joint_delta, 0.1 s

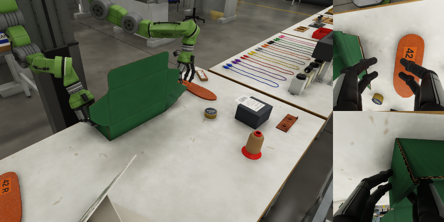R joints -6 -18 37 86 156 88 67, 546 -143 42, 50 8 -86, -7 100 6, 3, tips 18 4 145, 18 24 144, -18 21 145, -18 2 145. L joints 29 16 42 38 56 -118 -80, 566 385 61, 13 -25 -96, 7 97 -24, 50, tips 18 33 146, 18 -33 146, -18 -33 147, -18 33 146. Torso joints 790. Base. Camera 1258 -470 663, -55 58 -60, 71 70 3

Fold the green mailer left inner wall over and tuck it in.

R502499500501502499498497t500517489i500470486m500468485r500527481 L498496503502500499502499t500500500i500500500m500500500r500501500 B500500500
